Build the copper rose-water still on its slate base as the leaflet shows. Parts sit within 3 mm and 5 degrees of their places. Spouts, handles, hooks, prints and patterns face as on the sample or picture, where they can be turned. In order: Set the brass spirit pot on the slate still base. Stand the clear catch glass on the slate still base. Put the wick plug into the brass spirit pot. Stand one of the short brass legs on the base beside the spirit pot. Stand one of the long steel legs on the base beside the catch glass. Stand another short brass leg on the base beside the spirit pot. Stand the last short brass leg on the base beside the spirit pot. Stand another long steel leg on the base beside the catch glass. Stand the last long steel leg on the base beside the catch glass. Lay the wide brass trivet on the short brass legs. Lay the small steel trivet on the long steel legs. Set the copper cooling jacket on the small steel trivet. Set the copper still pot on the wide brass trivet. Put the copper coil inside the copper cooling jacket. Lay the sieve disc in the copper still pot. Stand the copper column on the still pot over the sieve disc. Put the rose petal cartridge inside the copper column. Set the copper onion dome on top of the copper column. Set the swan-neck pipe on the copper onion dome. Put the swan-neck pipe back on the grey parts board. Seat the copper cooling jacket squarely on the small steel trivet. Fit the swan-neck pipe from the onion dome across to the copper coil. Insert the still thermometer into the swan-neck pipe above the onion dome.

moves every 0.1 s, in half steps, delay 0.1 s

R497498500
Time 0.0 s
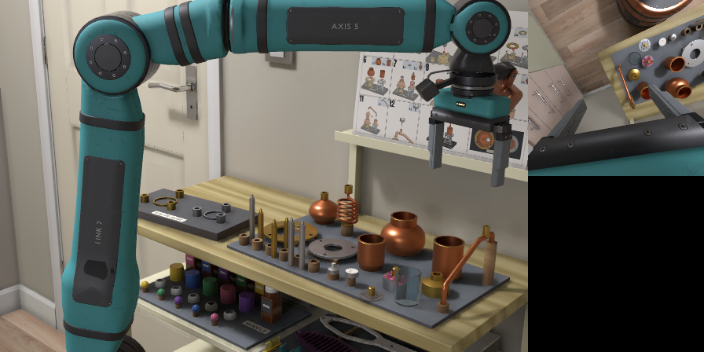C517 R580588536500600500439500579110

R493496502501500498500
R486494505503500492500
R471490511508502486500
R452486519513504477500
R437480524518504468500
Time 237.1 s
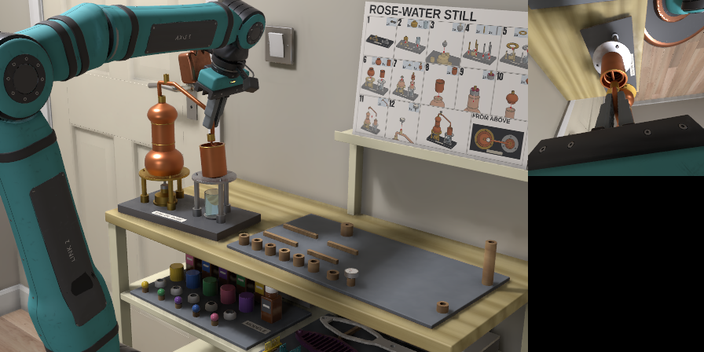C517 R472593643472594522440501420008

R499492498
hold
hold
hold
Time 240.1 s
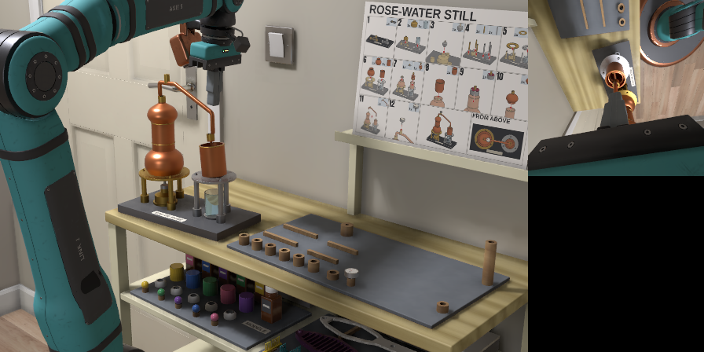C517 R474582641494600505439500421000

R502512496
R500508497496500495500
hold
hold
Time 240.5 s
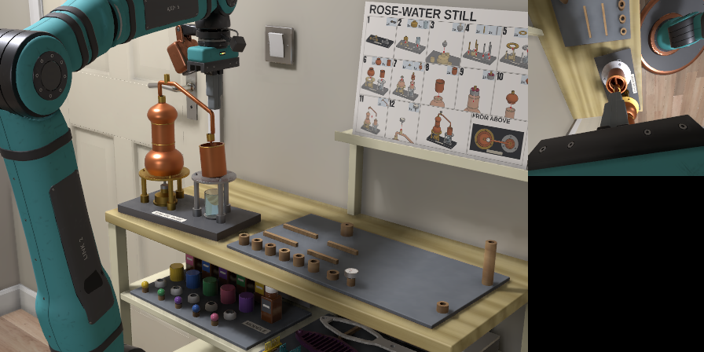C517 R474584641500600500439500421000

hold
R499488498
R498480497
R497474500504500505500
R496474501507500509500
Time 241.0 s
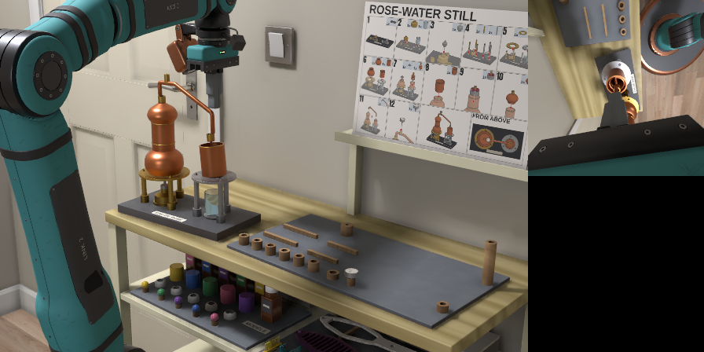C517 R474583641500600500439500421000

R494474502513498517500
R492474503518498524523
R491476505521498527500
R489476506521500527500
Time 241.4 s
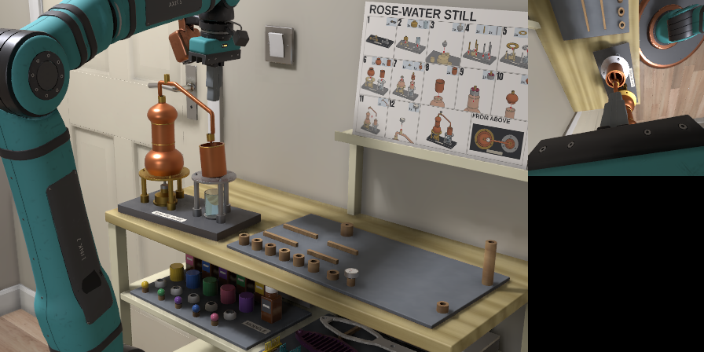C517 R474579641494600504439500421000

R489482506517500522500
R491486504516500518500
R492496503512498513500
R494504502510500513500
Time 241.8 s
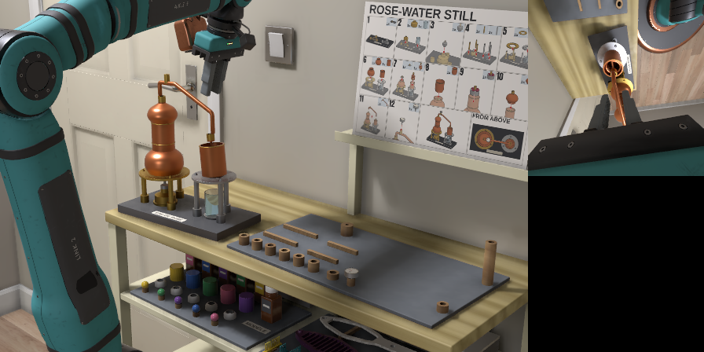C517 R472575643478596516440500420023

R496512501506500508500
R497516500
hold
hold
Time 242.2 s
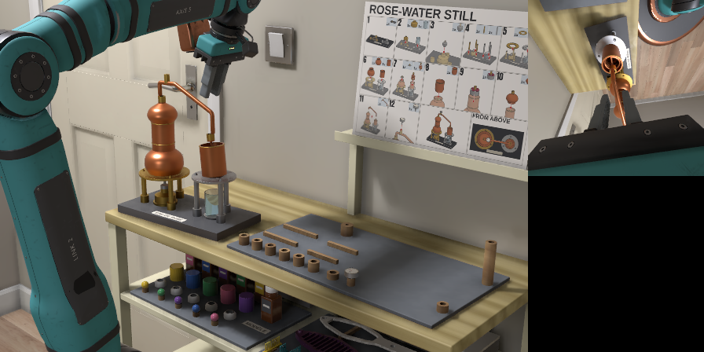C517 R471577643473594520440500420023

R499500498
hold
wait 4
R499512498500498500500
R500526497
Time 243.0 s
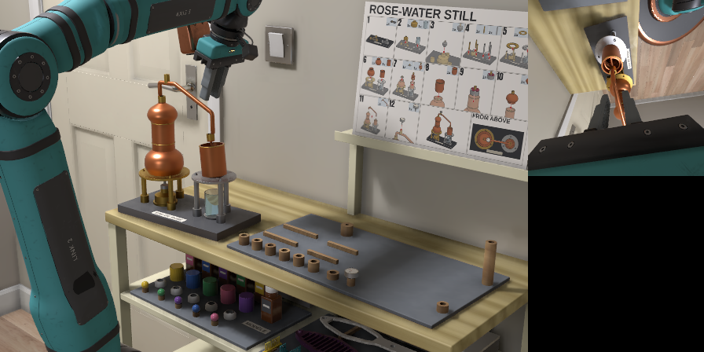C517 R471578643473594521440500420023

R500542497501498502500
R500550497
R499546498
R499536498
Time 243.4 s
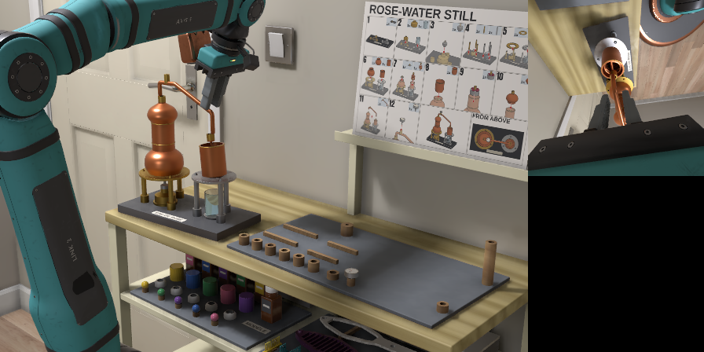C517 R472583643472594521441500420023

R499520498
hold
hold
R499498498500500500477
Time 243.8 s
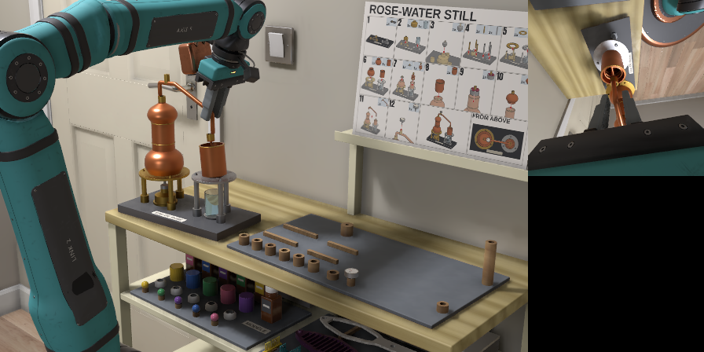C517 R472589643472594521441500420023

hold
hold
hold
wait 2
R499488498
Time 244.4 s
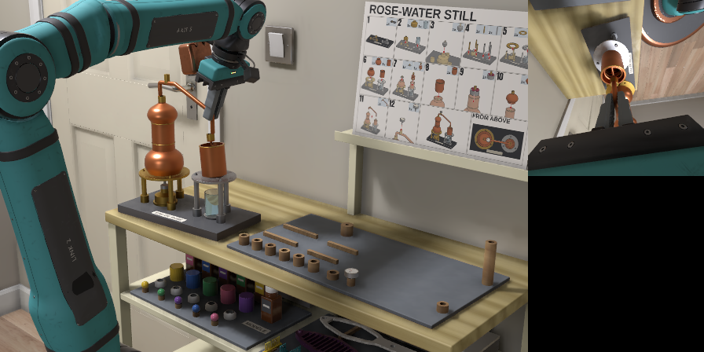C517 R472589643472594521441500420008

R499478498
R499466498
R500462497
R511466484
